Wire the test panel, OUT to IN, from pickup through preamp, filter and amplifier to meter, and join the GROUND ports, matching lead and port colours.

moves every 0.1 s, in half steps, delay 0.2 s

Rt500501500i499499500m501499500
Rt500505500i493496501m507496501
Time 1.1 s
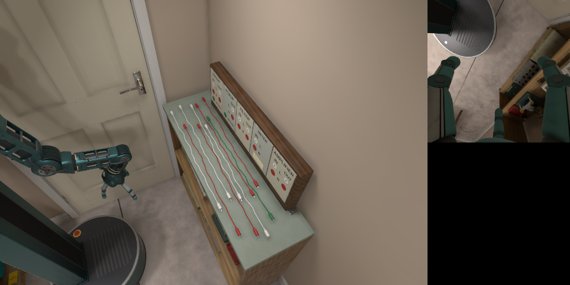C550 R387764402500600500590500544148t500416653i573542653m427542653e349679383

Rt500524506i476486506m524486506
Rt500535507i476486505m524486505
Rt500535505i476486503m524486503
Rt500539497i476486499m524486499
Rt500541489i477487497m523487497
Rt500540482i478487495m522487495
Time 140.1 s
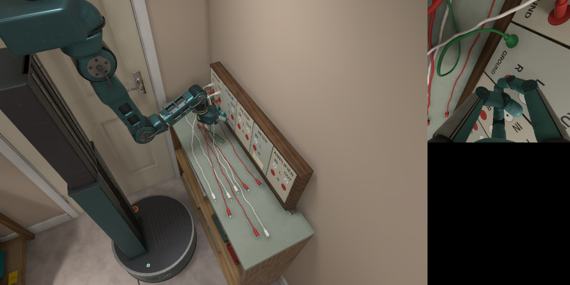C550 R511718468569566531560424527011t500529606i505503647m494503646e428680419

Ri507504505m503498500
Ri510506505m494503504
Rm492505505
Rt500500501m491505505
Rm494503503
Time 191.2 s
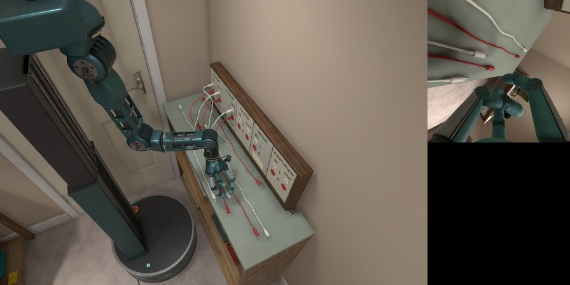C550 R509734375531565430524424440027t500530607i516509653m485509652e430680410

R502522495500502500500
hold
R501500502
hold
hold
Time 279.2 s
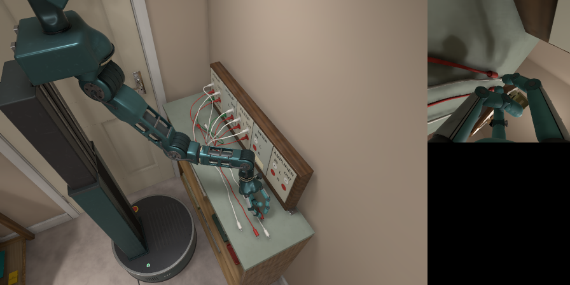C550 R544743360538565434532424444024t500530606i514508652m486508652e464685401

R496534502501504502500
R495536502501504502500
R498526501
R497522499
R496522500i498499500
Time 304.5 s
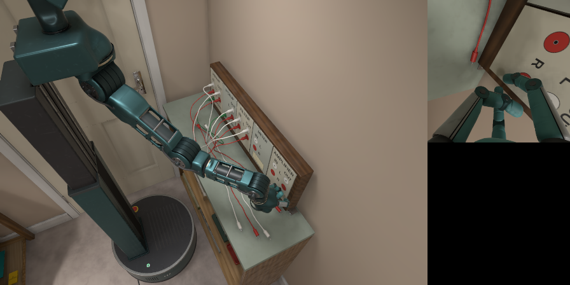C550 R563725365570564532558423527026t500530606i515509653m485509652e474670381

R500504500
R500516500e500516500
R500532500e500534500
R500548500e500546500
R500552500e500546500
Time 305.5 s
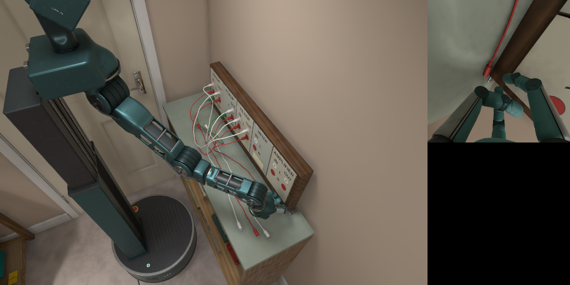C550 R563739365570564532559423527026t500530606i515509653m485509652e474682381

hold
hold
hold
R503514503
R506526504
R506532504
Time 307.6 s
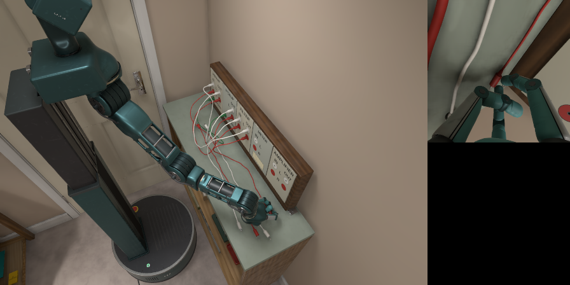C550 R556746362570564532559424527020t500530606i511506650m488507651e468690381

hold
Ri502501501m498501501
Rt500500499
hold
R500498500
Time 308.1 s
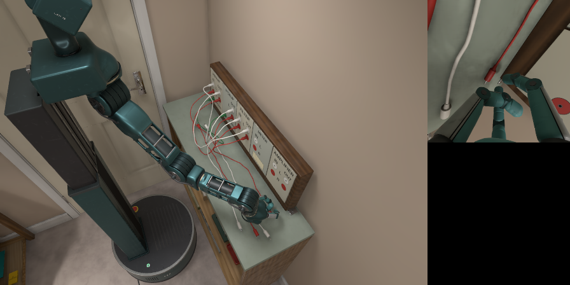C550 R556743362570564532559424527026t500530606i515509652m485509652e468690381

R500490500e500490500
R500474500e500472500
R500456500t500500501e500458500
R498448501e500456500
R498448501e500458500
R500454500e500458500
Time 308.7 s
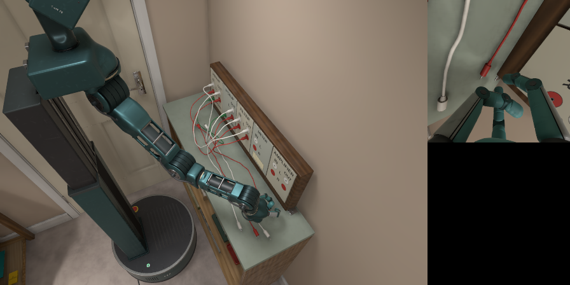C550 R556736362570564532559423527026t500530606i515509652m485509653e468683381

R500466500e500458500
R500484500e500470500
hold
hold
hold
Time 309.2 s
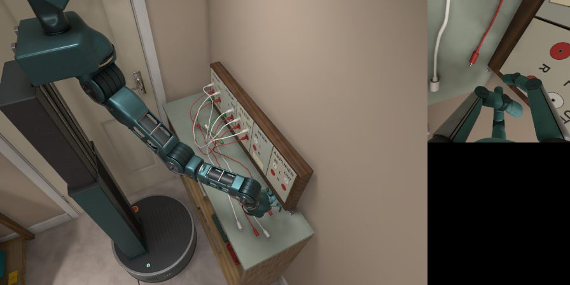C550 R556728362570564532559423527026t500530606i515509652m485509653e468675381

hold
R496500500500508500500
R488504499500518500500
R479508498500532500500
R475508498500540500500
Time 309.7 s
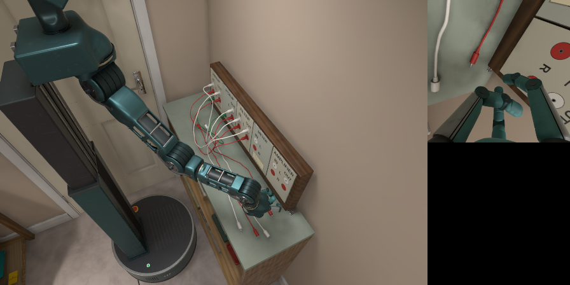C550 R555728362571565529560424525026t500530606i515509652m485509653e467677382

R476510500502548499500
R481512502500554500500
R489514505500558500500
R497514508500558500500
R502514510500558500500
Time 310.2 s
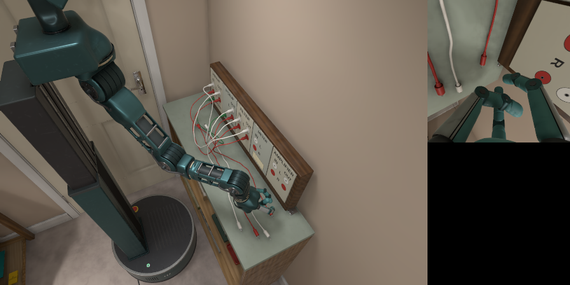C550 R550731361576565499565424499026t500530607i515509652m484509653e458687391

R505514511500558500500
R509514511500558500500
R515514513500556500500
R519518513500552500500
R519526513500544500500
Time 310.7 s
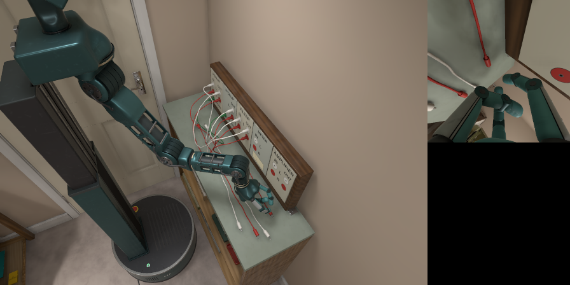C550 R551735362566564462556424468026t500530606i515509652m484509653e460687398

R515534509500530500500
R506536504502514499500
R500524500502504499500
hold
R500500500
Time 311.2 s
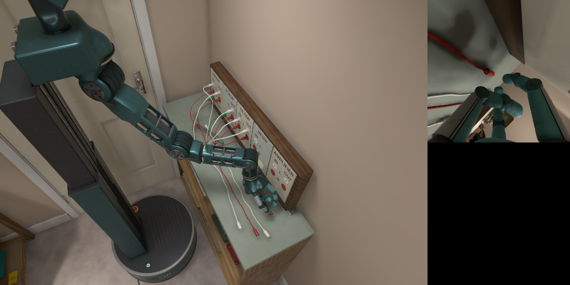C550 R554742364553564445545424454026t500530606i515509652m484509653e467683401

R500500500500500500500
hold
R500500500
R498504501
R495518498499500498500
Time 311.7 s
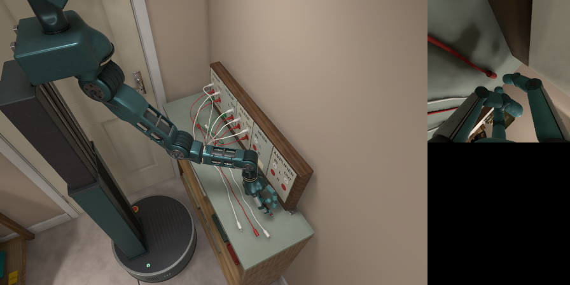C550 R554743364553564445545424453026t500530607i515509652m484509653e467682400

R492532497497500497500
R490530492
R490518492
R491512491
R493514494
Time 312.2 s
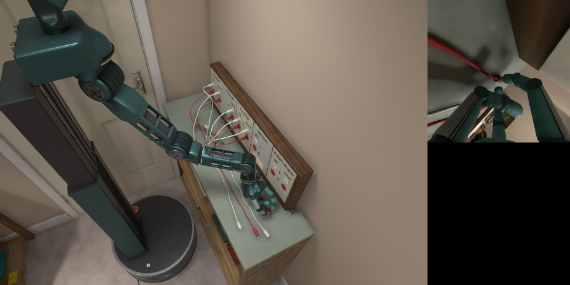C550 R553747364554563444544422455026t500530606i515509652m484509653e466683401

R497520497
R495524498501502502500i496498499
R496520500i492495498
Ri495497498
Ri498499499
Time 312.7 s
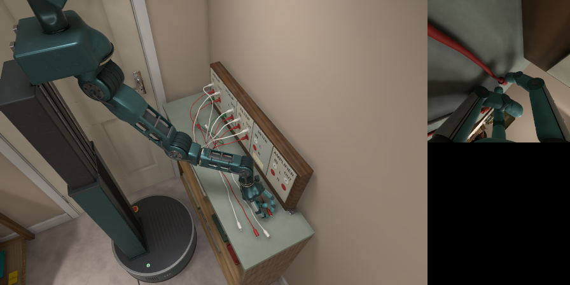C550 R552750362555562444542421455028t500530606i517510653m485509652e466683400

Ri497498499m500500501
Ri490494499m510494500
Ri482489490m518490490
hold
Ri486491490m515490489
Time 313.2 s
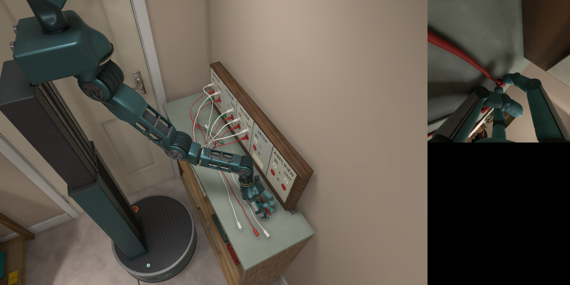C550 R552749362555561443542421455025t500530606i514508654m486508654e466683400

Ri488492492m514491491
Ri489492493m513491492
Ri489492494m513491493
Ri489491494m512490493
Rt500500499i490491494m512490493
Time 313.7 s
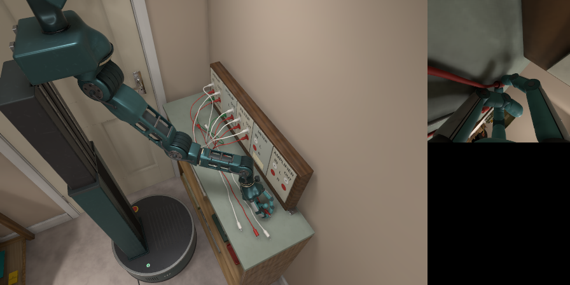C550 R552749362555561443542421455022t500530606i512507651m487508652e466683400

Ri490491494m511490493
Ri490491494m511490493
Rt500500501i491491494m511490493
Ri491491494m510490493
Ri501501500m500500501
Ri503502500
Ri504502500
Rt500500499m502499500
Ri501500500m503498499
Ri499499500m504498498
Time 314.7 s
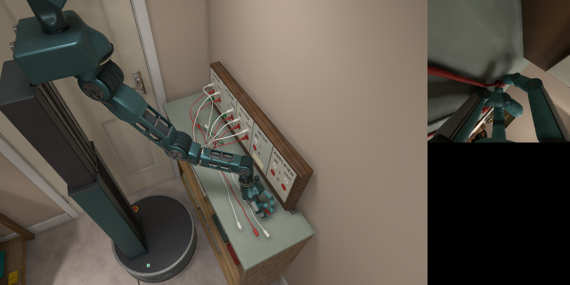C550 R552749362555561443542421455026t500530607i515509651m486508652e466683400

Ri498499500m505497498
Rt500500501m506497498
Ri497498500
Ri496498500m506496498
Ri495497499m507496498
Ri495497498
Ri494497497m508496497
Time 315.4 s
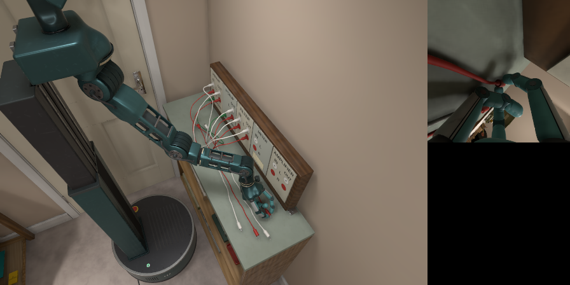C550 R552749362555561443542421455024t500530607i514508652m487508652e466683400

Ri495497496
Ri486492495m515492495
Ri481489487m519489487
Ri481489487
hold
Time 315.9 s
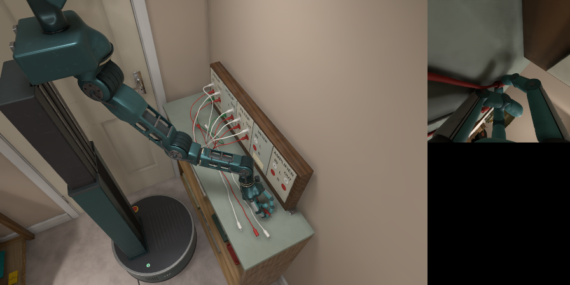C550 R552749362555561443542421455022t500530607i512507651m487508652e466683400

Ri482490488
hold
hold
Rt500500499
Rt500500498
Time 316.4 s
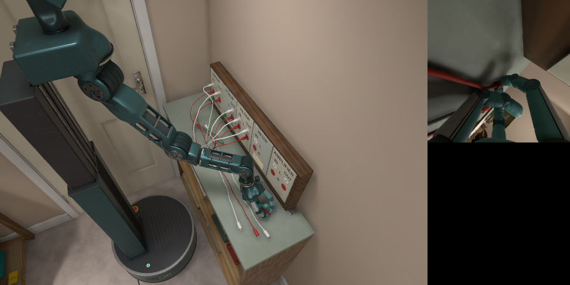C550 R552749362555561443542421455021t500530607i511506650m487507651e466683400

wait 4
R495514502
R495508502
R495504502
R495498502
R495488502
R498480501
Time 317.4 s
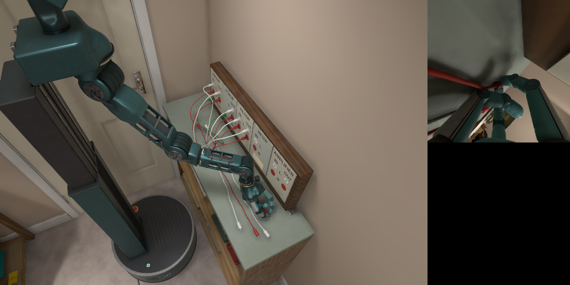C550 R552749362554562443542422455021t500529605i511506650m488507651e466684400

R500482500
hold
R500500500
hold
hold
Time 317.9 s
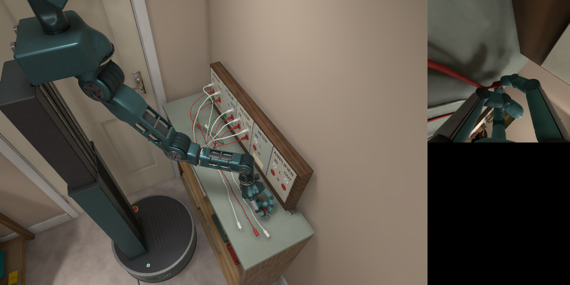C550 R551746362554563444543422454021t500530605i511506650m488507651e464684400

hold
R495480504500496500500
R493458508500492500500
R485446516500478500500
R479446522500462500500
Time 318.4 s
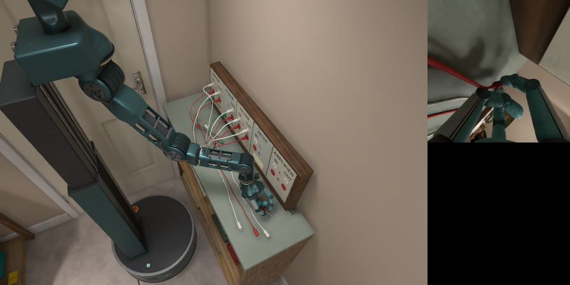C550 R551744363555563445544422455021t500529605i511506650m488507651e464685400

R476452529501450502500
R477458528501444502500
R480464529501440502500
R482464528500440500500
R483464530500440500500
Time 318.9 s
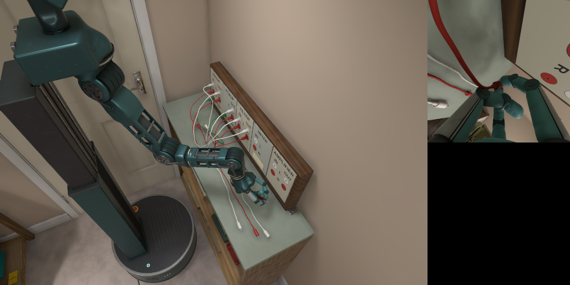C550 R546731370571564470559423474021t500530605i511506650m488507651e454691400

R485464529500440500500
R490464531499440503500
R495464533499442503500
R507468534498446501500
R516476535500454500500
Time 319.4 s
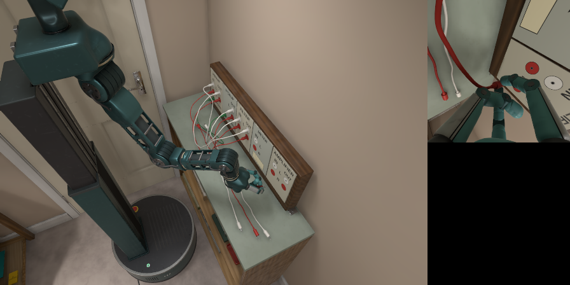C550 R542721380575565513564424511020t500530605i510506650m487507651e452691396

R529488531501468502500
R533498525501484502500
R524502515500494500500
hold
hold
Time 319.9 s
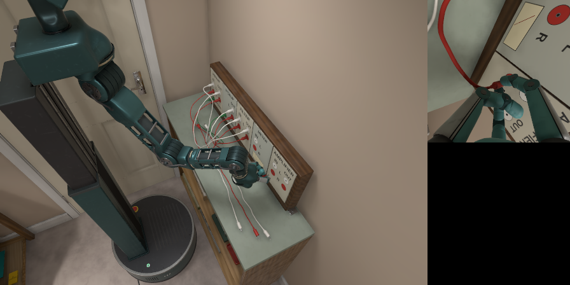C550 R548718387569565531560424526021t500530605i510506650m487507651e459687395

hold
hold
hold
hold
R504500505
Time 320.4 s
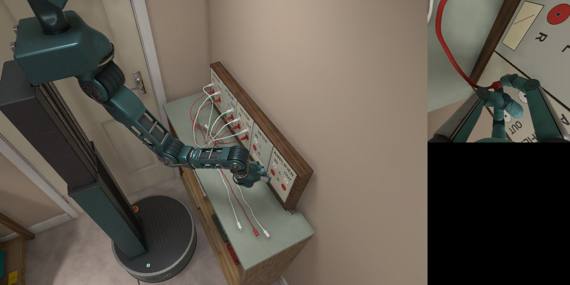C550 R548718387569565531559424527020t500529605i510506650m487507651e459687395

R510500508501500497500
R513498509
R512498508
R511500506
R508500503
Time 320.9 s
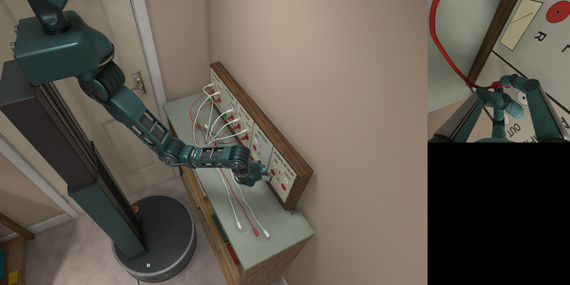C550 R550718389570564532558423526021t500530605i510506650m487507651e460686395

R507500501
R505500502
hold
R503500501
hold
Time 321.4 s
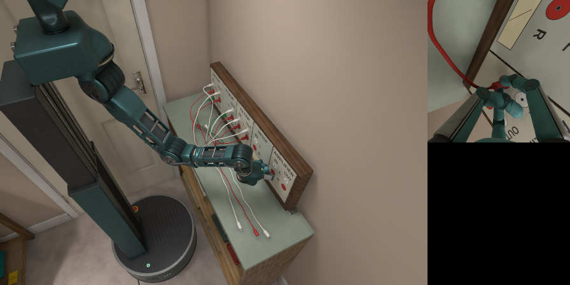C550 R552718389570564532558423526020t500529605i510506650m487507651e462685395

hold
R508500503
R513500505
R516500506
R514500507
hold
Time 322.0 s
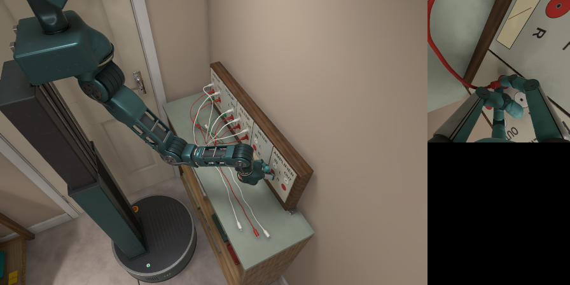C550 R553718390570564532559423526019t500530605i509505649m489506650e462685395

hold
R506504504
R500502500
R498502501
hold
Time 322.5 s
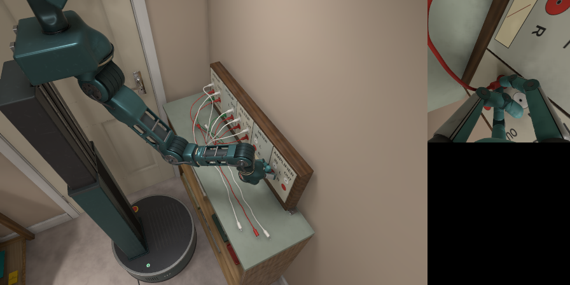C550 R554718390570564531559423526018t500530605i509505649m489506650e463684396

hold
hold
Rt500500502i509505499m490506500
Rm491505499
Ri509505498m491505498
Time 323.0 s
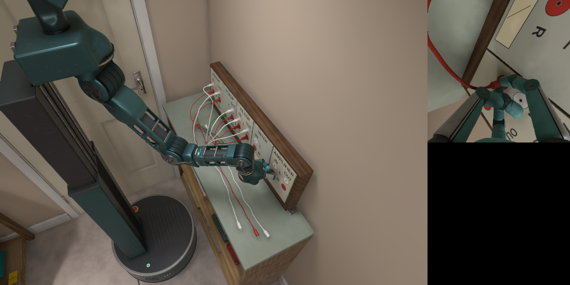C550 R554718390570564532558423526019t500530605i509505649m489506650e463685396

Ri509505501m494503501
Ri503502504m500500503
Rt500500499i499499504m503499503
Rt500500498i497498503m508495502
Ri495497503m510494501
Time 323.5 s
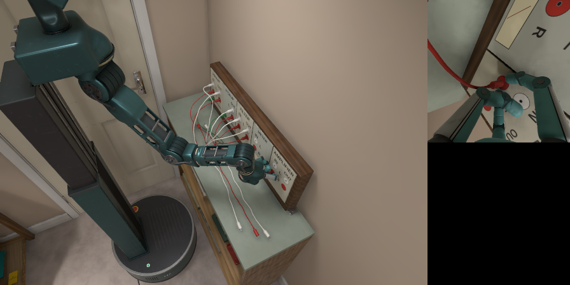C550 R554718390570564532559423526034t500530607i521512649m480512650e463685396

Ri495497502m504498501
Rt500500501i497498502m498501500
Ri501500501m493504499
Ri505503499m492505498
R500502500t500500501i510506499m497502500
